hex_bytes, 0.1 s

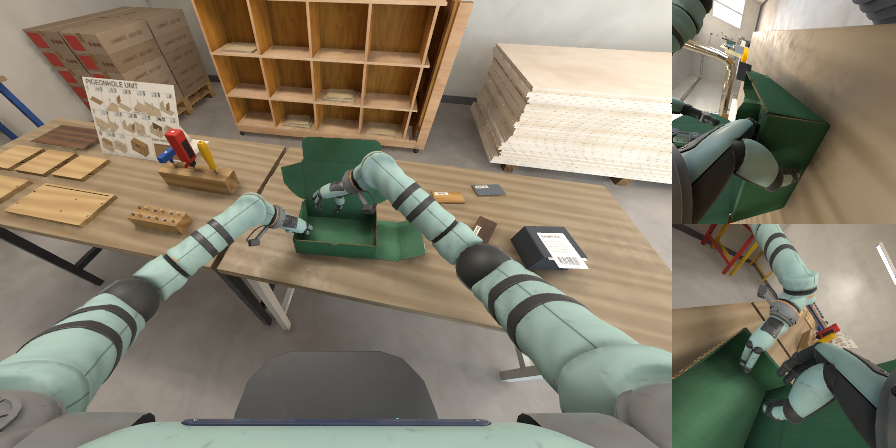R -23 481 441, -12 98 15, -98 -14 15, 34, tips 13 16 104, 18 63 106, 3 62 105. L -112 580 427, 2 91 41, -100 -2 8, 11, tips 12 -27 105, 18 -50 105, 4 -51 104. Base. Head 0 49. Camera 608, 0 78 62, 100 0 0

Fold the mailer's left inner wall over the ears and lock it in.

7F96DC7BC7C87DB7F69398008008008008008008008008007D68027A87F48367DB90E8068158008007E78017FA7E9806800800800800800
